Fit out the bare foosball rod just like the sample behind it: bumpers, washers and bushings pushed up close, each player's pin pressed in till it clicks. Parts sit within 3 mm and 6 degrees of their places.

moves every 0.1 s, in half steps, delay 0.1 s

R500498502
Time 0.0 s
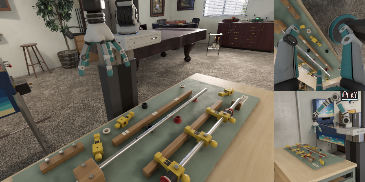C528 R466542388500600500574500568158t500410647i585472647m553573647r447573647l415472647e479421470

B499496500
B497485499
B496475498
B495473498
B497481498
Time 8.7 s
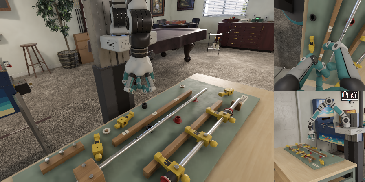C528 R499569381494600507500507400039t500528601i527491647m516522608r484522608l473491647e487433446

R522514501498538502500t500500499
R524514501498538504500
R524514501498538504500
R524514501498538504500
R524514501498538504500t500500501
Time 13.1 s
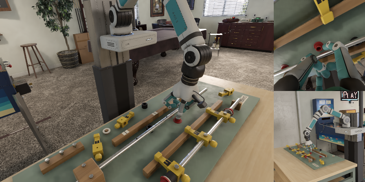C528 R540596380486599511422483560039t500528600i527491647m516522608r484522608l473491647e514458433

hold
hold
R498504500
R498510500
R498518500
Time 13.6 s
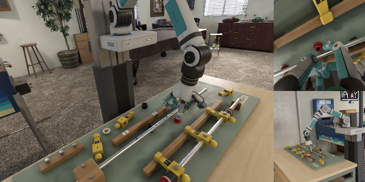C528 R539596380486599511422483560039t500528599i527491647m516522608r484522608l473491647e514459433

R500524502
R498526502
R498520502
R494512504
R492504506
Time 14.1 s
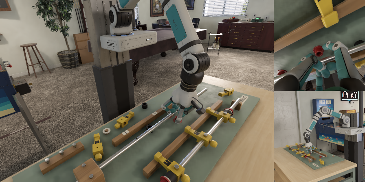C528 R539602380486598511422483560039t500528600i527491647m516522608r484522608l473491647e515463431

R492500506
R494500506
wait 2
R498498502
hold
Ri494502501l506502501
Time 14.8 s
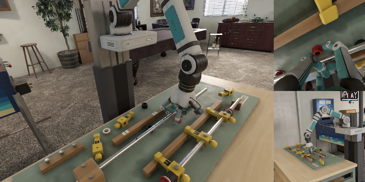C528 R538603381486599511422483560039t500528599i527491647m516522608r484522608l473491647e514462431

hold
Ri494502501l506502501
Ri494502500l506502500
Ri494502500l506502500
Ri493502499l507502499
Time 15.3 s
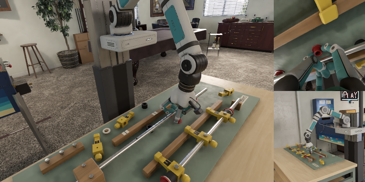C528 R538603381486599511422483560039t500528599i520494648m516522608r484522608l480494648e514462431

Ri493502499l507502499
Ri493501499l507502499
Ri492501498l508501499
Ri491501497l510501497
hold
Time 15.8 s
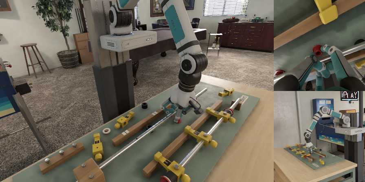C528 R538602381486599510422483560039t500528600i518495650m516522608r484522608l482495650e514462431

hold
R500500498
R502500496
R506500494
R508498494
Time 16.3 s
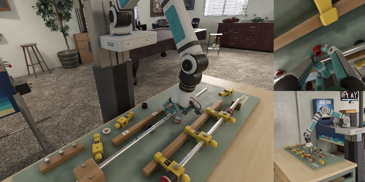C528 R539602381486598511422483560039t500528599i518495650m516522608r484522608l482496650e514463431

R510494492
R508490492
R504482496
R502474498
R500464500
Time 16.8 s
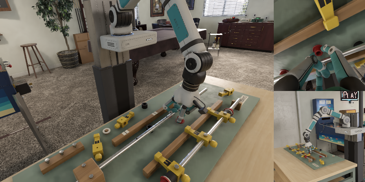C528 R541600379486599511422483560039t500528600i518495650m516522608r484522608l482496650e515463431

R500460504500498500500
R497456514500494500500
R497458524500488500500
R496462536500482500500
R496470550502476500500
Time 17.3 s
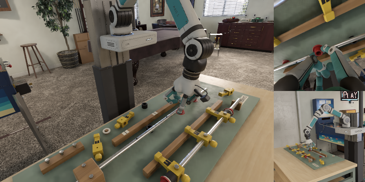C528 R541590382486599509418483555039t500528599i518495650m516522608r484522608l482496650e513455436

R495480562502468500500
R495490570500464500500
R495498576500462500500
R494504578500462500500
R494510578502462500500
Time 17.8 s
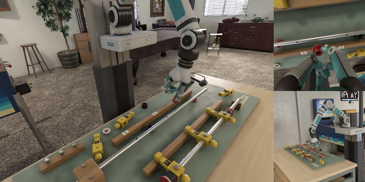C528 R540587400484599505405483528039t500528600i518495650m516522608r484522608l482496650e514444445

R493512576502462500500
R493514576500460500500
R495514576500460500500
R494516578500462500500
R493516576500462500500
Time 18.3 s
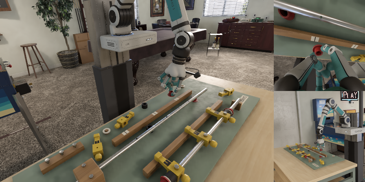C528 R539591420483598499402482492039t500528599i518495650m516522608r484522608l482496650e517439454

R493516574502462498500
R493514570502464498500
R493512560500470500500
R494510550500476500500
R496508534502484500500
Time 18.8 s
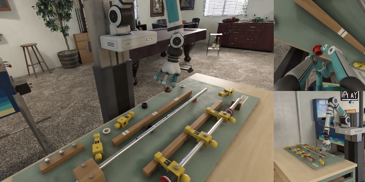C528 R537595438484598493409483461039t500528600i518495650m516522608r484522608l482496650e521437462

R497504522502490498500
R496502510500494498500
hold
hold
R498498500
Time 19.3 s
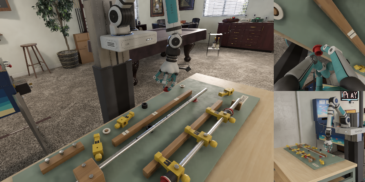C528 R537596442485599492412483455039t500528599i518495650m516522608r484522608l482496650e523437464

hold
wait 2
R498504500500500502500
R498510500
R498516500500500502500
R498520500498500502500
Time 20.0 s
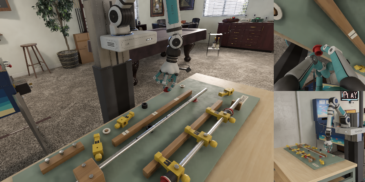C528 R537597442484598492413482455039t500528599i518495650m516522608r484522608l482496650e524438464

R498520502498500502500
R498516502
R498510500
R498504498500500500500
R498502500
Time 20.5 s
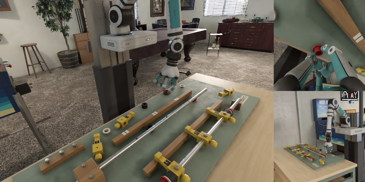C528 R537602442483598492413481455039t500528600i518495650m516522608r484522608l482496650e527442462

hold
hold
hold
Ri506498500l494498500
hold
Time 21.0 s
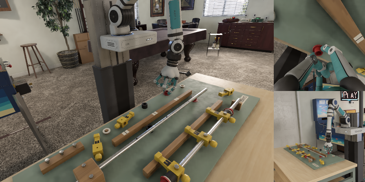C528 R537602442482598492413481455039t500528599i518495650m516522608r484522608l482496650e528442462

Ri506498500l494498500
Ri506498500l494497500
Ri506498499l494497500
Rl494497499
Ri502499499l496498499
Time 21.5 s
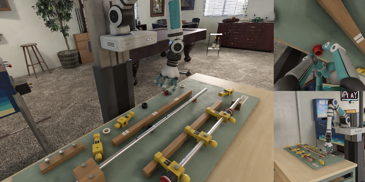C528 R537602442482598492413481455039t500528600i526492650m516522608r484522608l474493650e528442462

Ri500500498l499499498
Ri499500498l501500498
Rl502500498
hold
hold
R498498500498500504500
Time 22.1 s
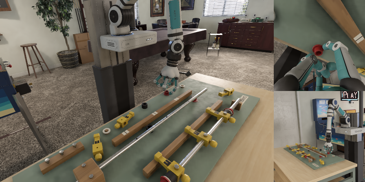C528 R537602442482598492413481455039t500528600i527492647m516522608r484522608l473491647e528442462

R498498500496500510500
R500500502491500518500
R502500504487500525500
R504500502485500529500
R504500502485500529500
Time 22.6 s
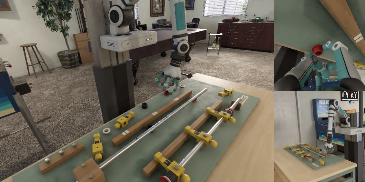C528 R537602442468593484417464457039t500528599i527492647m516522608r484522608l473491647e533445465

R502500502483500529500
R502500504483500531500
R502502504485500531500
R502502502485500531500
R502502502485500529500
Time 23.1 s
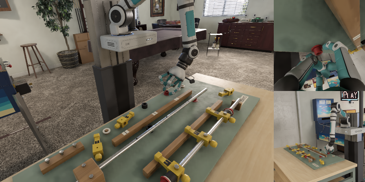C528 R538602442444578472431437465039t500528600i527492647m516522608r484522608l473491647e544455471

R502500502485500527500
R500500502489500522500
R498500500493500514500
R498500500496500506500
hold
